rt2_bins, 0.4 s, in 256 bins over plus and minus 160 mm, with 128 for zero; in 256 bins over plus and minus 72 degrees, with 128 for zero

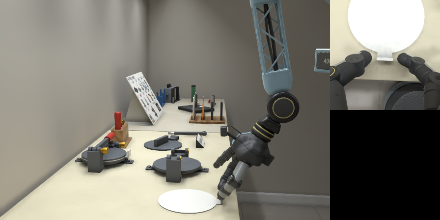R 619 45 946, 47 -25 -85, -49 -87 -1, 44, tips 0 -35 176, 30 125 157, 0 32 178, -30 125 157. Camera 1141 933 1345, -36 -92 -17, -93 36 0

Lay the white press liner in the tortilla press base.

0 127 128 113 128 128 128 180 128 128 128 128 128 128 128 128 128 128 128 128
